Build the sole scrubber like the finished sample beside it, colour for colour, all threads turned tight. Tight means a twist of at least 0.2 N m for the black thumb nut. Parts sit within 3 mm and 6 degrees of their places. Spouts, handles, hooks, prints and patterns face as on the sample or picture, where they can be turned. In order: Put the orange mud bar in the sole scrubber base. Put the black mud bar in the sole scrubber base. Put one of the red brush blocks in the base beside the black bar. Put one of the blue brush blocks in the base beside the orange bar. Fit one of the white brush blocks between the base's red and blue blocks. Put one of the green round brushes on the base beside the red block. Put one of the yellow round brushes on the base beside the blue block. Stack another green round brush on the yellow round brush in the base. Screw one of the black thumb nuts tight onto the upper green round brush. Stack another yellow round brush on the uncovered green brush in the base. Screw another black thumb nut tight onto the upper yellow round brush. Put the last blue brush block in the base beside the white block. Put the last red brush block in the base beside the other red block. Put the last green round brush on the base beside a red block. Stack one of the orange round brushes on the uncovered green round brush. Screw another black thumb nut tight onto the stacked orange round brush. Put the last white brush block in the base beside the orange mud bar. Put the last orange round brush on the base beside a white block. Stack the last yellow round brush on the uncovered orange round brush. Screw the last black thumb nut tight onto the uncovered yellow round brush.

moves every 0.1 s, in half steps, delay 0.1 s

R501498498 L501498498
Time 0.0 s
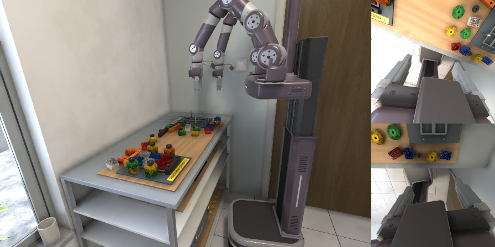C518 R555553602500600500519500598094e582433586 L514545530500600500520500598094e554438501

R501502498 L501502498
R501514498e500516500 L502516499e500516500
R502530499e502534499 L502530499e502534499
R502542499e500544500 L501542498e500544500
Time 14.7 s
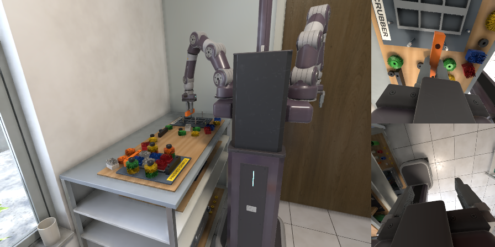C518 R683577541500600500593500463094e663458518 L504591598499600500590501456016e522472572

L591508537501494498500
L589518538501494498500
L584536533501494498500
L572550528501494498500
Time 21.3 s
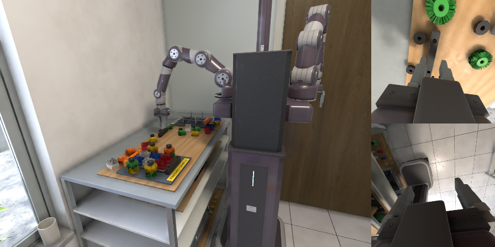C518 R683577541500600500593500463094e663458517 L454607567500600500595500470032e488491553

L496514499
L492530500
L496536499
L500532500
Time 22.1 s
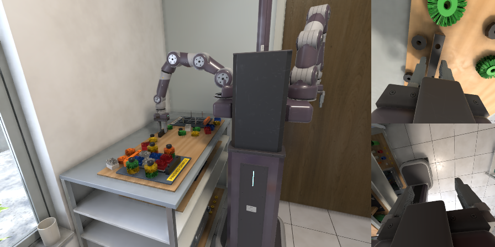C518 R683577541500600500593500463094e663458517 L453616567500600500595500470032e485498554

L501498498500500500468
hold
hold
hold
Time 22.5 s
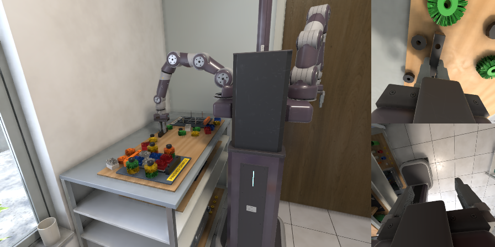C518 R683577541500600500593500463094e663458518 L453616567500600500595500470017e484498554

hold
hold
L503466503
L507434511
L517426533
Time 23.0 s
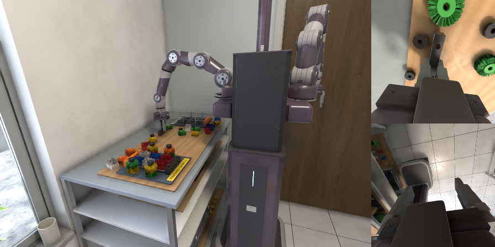C518 R683577541501600500593500463094e663458518 L453611568499600501595501470016e485496554

L527430559
L534448580499502498500
L540470593499504498500
L543486596500504500500
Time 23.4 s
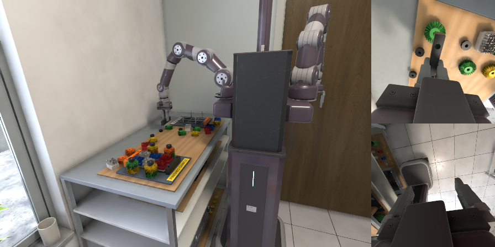C518 R683577541500600500593500463094e663458518 L459599582500600500595500469016e494486559

L544494598
L544496598502504499500
L543498596
L545502595502504499500
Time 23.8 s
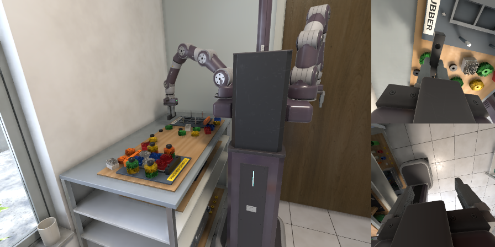C518 R683577541500600500593500463094e663458518 L469597604500600499594500467016e501487572

L545506597
L543512596502502499500
L540522591502504499500
L531534566
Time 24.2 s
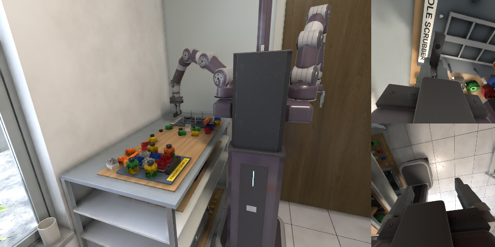C518 R683577541500600500593500463094e663458517 L478600625500600499594500465016e508493583

L519538538
L508524514502500501500
hold
L501498498
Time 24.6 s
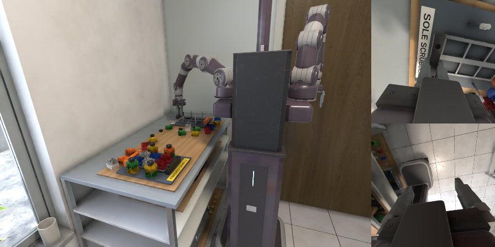C518 R683577541500600500593500463094e663458517 L482606633500600500593500464016e510502589

hold
hold
L500502500
L500506500502500499500
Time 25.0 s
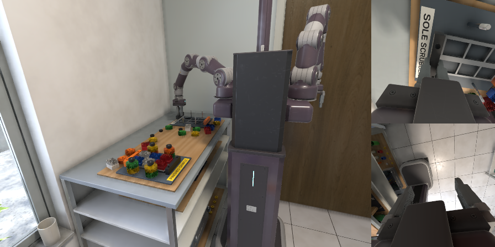C518 R683577541500600500593500463094e663458518 L482606633500600500593501464016e510502590

L499508498
L501508498
L501508498
L501510498
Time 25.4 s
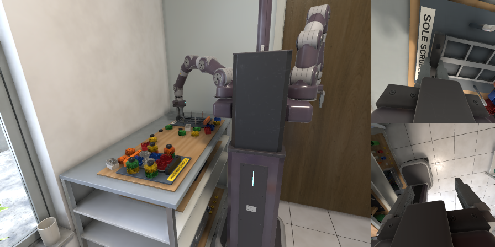C518 R683577541500600500593500463094e663458518 L482609633500600501593500464016e510504590

L501514498
L501518498
L501520498
L499520498
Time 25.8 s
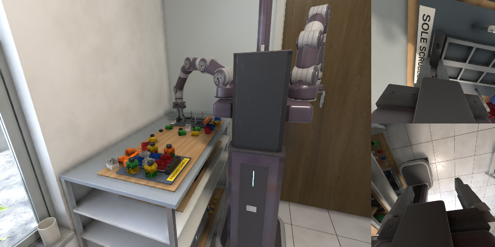C518 R683577541500600500593500463094e663458518 L482612633500600501593501464016e509507591

hold
hold
L501508498
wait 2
L501516498
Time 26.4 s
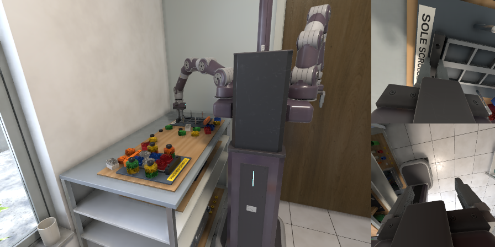C518 R683577541500600500593500463094e663458518 L482613633500600501593501464016e509508591

L501524498
L501528498
L501526498
L499516498
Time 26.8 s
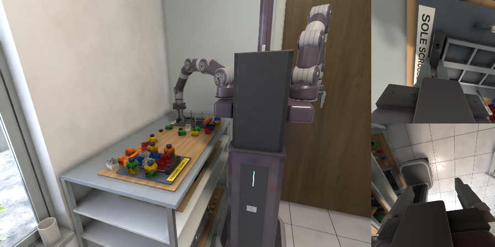C518 R684577540500600501593500463094e663458518 L482613633500600502593501464016e509509591

L499504498
L499502498
hold
hold
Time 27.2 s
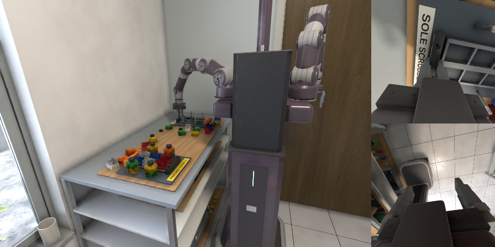C518 R683577541500600500593500463094e663458518 L482613633500600501593500464016e509508591

L501502498498500501510
L501502498498500501505
hold
L499496498500500500500
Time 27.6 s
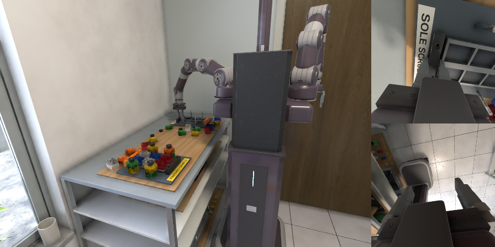C518 R683577541500600500593500463094e663458517 L482614633500600501593500464021e509509591

hold
hold
hold
hold
L501468496
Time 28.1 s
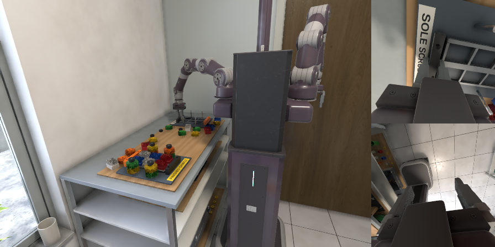C518 R683577541500600500593500463094e663458517 L481614633500600501593500464021e509508591

L496440487500496500500
L485442454500484500500
L474458422500474500500
L468474405500470500500
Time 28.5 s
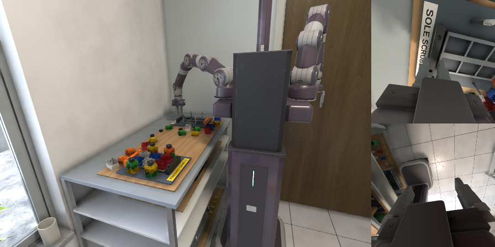C518 R683577541500600500593500463094e663458517 L480605629500600501595500469021e509499587

L465486402499468498533
L465494402499466498500
L467498401498466501500
L467498401498466501500
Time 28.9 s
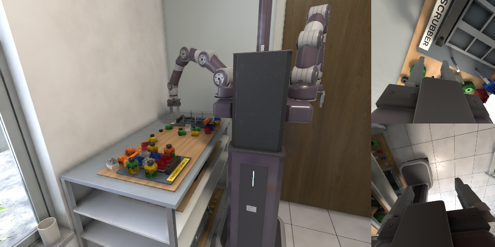C518 R683577541500600500593500463094e663458518 L472601608500600502600500492054e503490576

L466498399498466501500
L466500399498466501500
L464500400498466501500
L464498400498466499500
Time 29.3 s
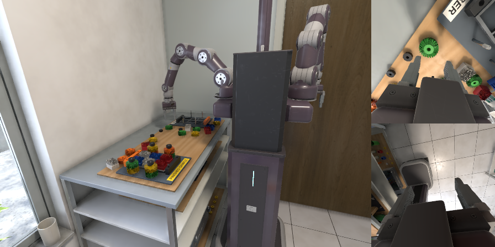C518 R683577541500600500593500463094e663458518 L463601584500600501598500522054e495486561

L465498402498468501500
L467500401498468501500
L467500401498466501500
L465498402498466501500
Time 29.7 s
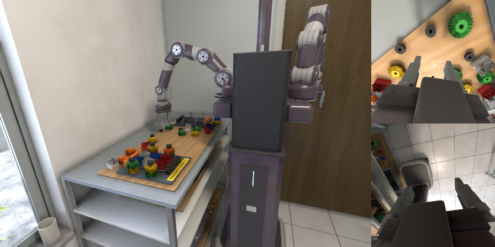C518 R683577541500600500593500463094e663458518 L456601566500600501591499542054e491486551

L465498402498466501500
L465500402498466501500
L465500402498466501500
L465500402498466501500
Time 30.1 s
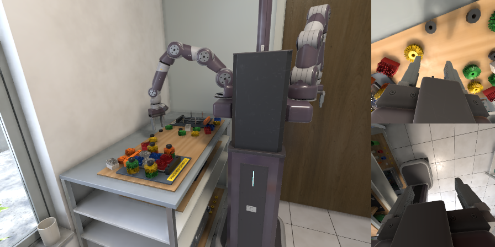C518 R683577541500600500593500463094e663458518 L448601544500600501577499564054e486487537

L465502402498466501500
L467508401498468501500
L468514407498468501500
L474522428498474501500
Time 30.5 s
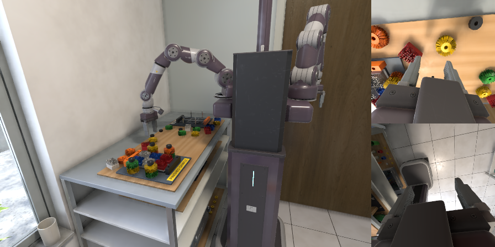C518 R683577541500600500593500463094e663458518 L440602523500600501558499581054e483491524

L482526451498476501500
L493516475499446502500
L500504492499410502500
L502498499498396501500
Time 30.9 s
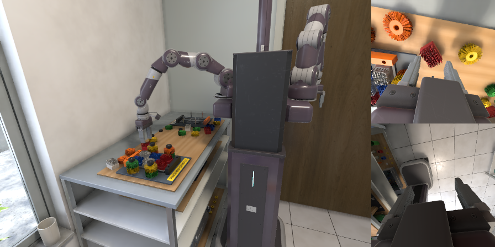C518 R683577541500600500593500463094e663458518 L436607511500600501532499595054e481497517

L502498501498400501500
L502498499500438500500
L500498500500480500500
hold
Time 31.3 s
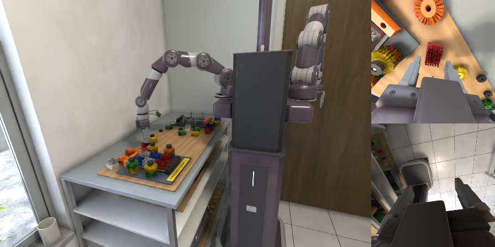C518 R683577541500600500593500463094e663458518 L436607511500600500467500594054e481497517

hold
L502498499500500500500
hold
L499502498500502500500
L493510498500508500500
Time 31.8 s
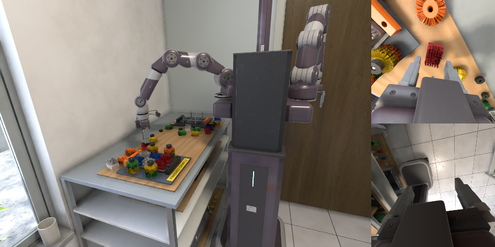C518 R683577541500600500593500463094e663458518 L436607511500600500466500594054e480497517

L491522498501508502500
L498536499
L502534499
L502520501
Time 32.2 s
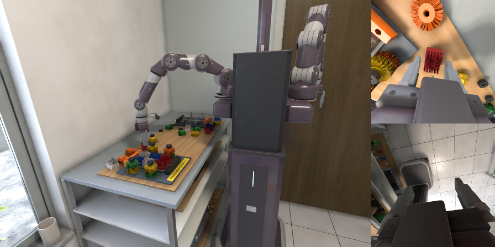C518 R683577541500600500593500463094e663458518 L434612511500600500470500595054e479502516

L502508501
hold
hold
L502496499500500500460
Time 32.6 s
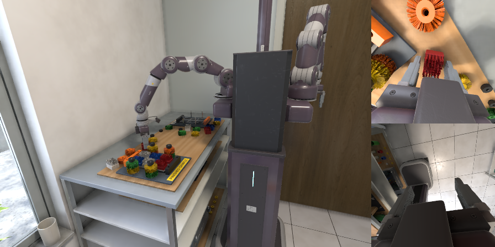C518 R683577541500600500593500463094e663458518 L434615511500600500469500595054e478505516

L502496499500500500460
L502498499500500500460
L502498501500500500490
L502498501500500500490
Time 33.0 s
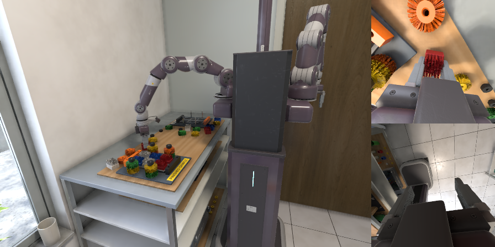C518 R683577541500600500593500463094e663458518 L434615511500600500469500595038e478505516

L502498499500500500490
L502498499
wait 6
L502498501
hold
L502498501
hold
hold
L503466503
L504432507500502500500
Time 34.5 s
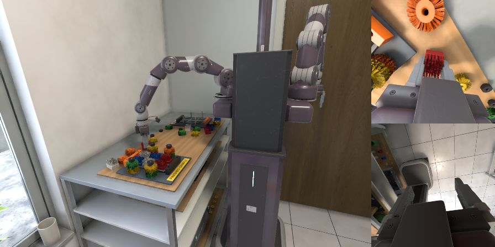C518 R683577541500600500593500463094e663458518 L434615511500600500469500595038e478505516

L513414523500504500500
L524412543500506500500
L535428567499510498500
L542450584499514498500
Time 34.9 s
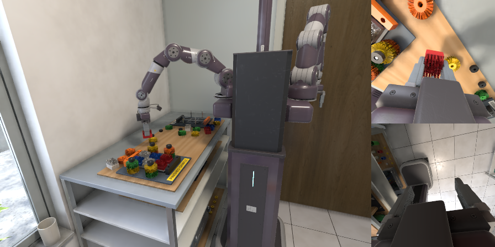C518 R683577541500600500593500463094e663458517 L437597518499600500473500596038e484490520

L546472593501516498500
L549486596501516498500
L552492598502516499500
L552496598502516499500
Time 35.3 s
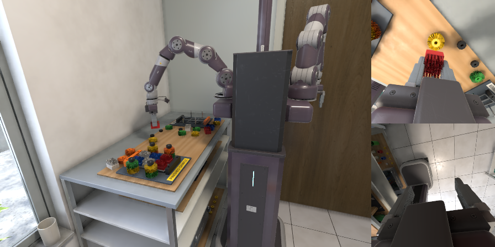C518 R683577541501600500593500463094e663458518 L448592538500600499484501599038e490481532

L552498598502514499500
L551500596502514499500
L549498596502516499500
L550498598501516498500
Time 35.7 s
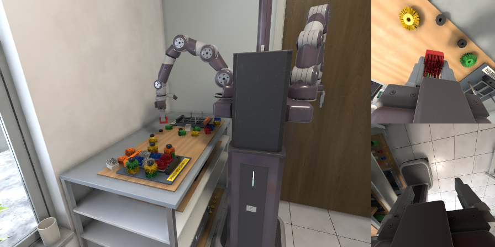C518 R683577541500600500593500463094e663458518 L458591560500600500496500600038e495478545

L550498598502516499500
L549500596502516499500
L549500596502516499500
L550498598502516499500
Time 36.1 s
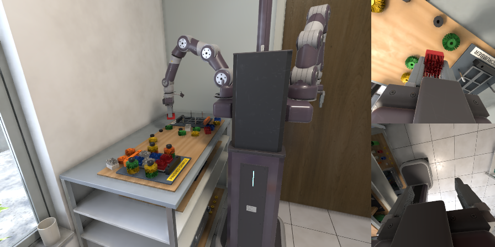C518 R683577541500600500593500463094e663458518 L469592581500600500508500600038e501477558

L550498598502516499500
L549500596502516499500
L549498596502516499500
L549498596502516499500
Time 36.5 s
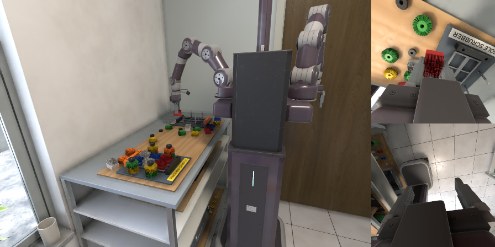C518 R683577541500600500593500463094e663458518 L480592603500600500520500598038e508480570

L550502598502516499500
L547508597502516499500
L546522593502514499500
L544536585502512499500
